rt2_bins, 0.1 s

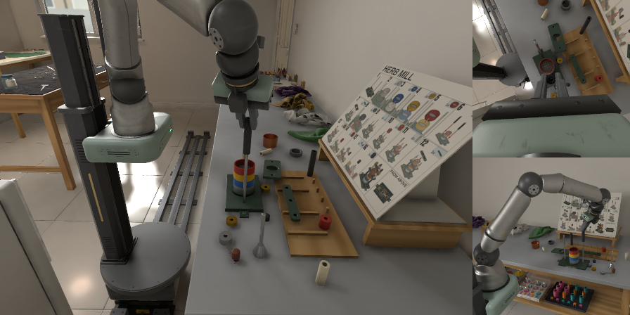R 435 -343 1038, 17 47 -86, 94 -34 0, 16. Base. Camera 398 -891 1240, 2 88 -47, 100 -1 3

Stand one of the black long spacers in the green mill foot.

0 128 128 118 128 128 128 234 128 128 128
